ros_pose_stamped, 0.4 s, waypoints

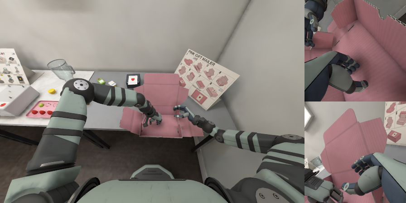R 469 -146 906, 4 99 -13, 100 -4 3, 40, tips 13 13 104, 18 65 105, 4 66 105, -11 66 102. L 433 -14 821, -4 24 -97, -16 96 24, 35, tips 12 -16 104, 18 -63 106, 3 -64 105, -10 -64 103. Base. Head 0 52. Camera 127 0 1453, 61 0 -79, 0 -100 0
right_pose: {position: {x: 0.4694, y: -0.1458, z: 0.9055}, orientation: {x: -0.534, y: -0.529, z: -0.484, w: 0.448}}
right_gripper: {position: 0.0397}
right_thumb: {thumb_x: 0.0127, thumb_y: 0.0132, thumb_z: 0.1045}
right_index: {index_x: 0.0177, index_y: 0.0654, index_z: 0.1053}
right_middle: {middle_x: 0.0035, middle_y: 0.0656, middle_z: 0.1051}
right_ring: {ring_x: -0.0107, ring_y: 0.0662, ring_z: 0.1021}
left_pose: {position: {x: 0.4332, y: -0.0137, z: 0.8211}, orientation: {x: 0.083, y: -0.989, z: -0.123, w: 0.008}}
left_gripper: {position: 0.0350}
left_thumb: {thumb_x: 0.0122, thumb_y: -0.0156, thumb_z: 0.1043}
left_index: {index_x: 0.0175, index_y: -0.0628, index_z: 0.1058}
left_middle: {middle_x: 0.0030, middle_y: -0.0636, middle_z: 0.1050}
left_ring: {ring_x: -0.0101, ring_y: -0.0639, ring_z: 0.1026}
base: {forward: 0.0000, left: 0.0000, turn_left: 0.000}
head: {pan: 0.000, tilt: 0.908}

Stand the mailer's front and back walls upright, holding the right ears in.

right_pose: {position: {x: 0.4341, y: -0.1442, z: 0.8943}, orientation: {x: -0.540, y: -0.520, z: -0.478, w: 0.458}}
right_gripper: {position: 0.0401}
right_thumb: {thumb_x: 0.0128, thumb_y: 0.0131, thumb_z: 0.1045}
right_index: {index_x: 0.0177, index_y: 0.0658, index_z: 0.1053}
right_middle: {middle_x: 0.0035, middle_y: 0.0659, middle_z: 0.1051}
right_ring: {ring_x: -0.0097, ring_y: 0.0653, ring_z: 0.1021}
left_pose: {position: {x: 0.4316, y: -0.0126, z: 0.8125}, orientation: {x: 0.083, y: -0.988, z: -0.132, w: 0.009}}
left_gripper: {position: 0.0464}
left_thumb: {thumb_x: 0.0122, thumb_y: -0.0158, thumb_z: 0.1047}
left_index: {index_x: 0.0187, index_y: -0.0851, index_z: 0.1043}
left_middle: {middle_x: 0.0034, middle_y: -0.0638, middle_z: 0.1057}
left_ring: {ring_x: -0.0101, ring_y: -0.0637, ring_z: 0.1026}
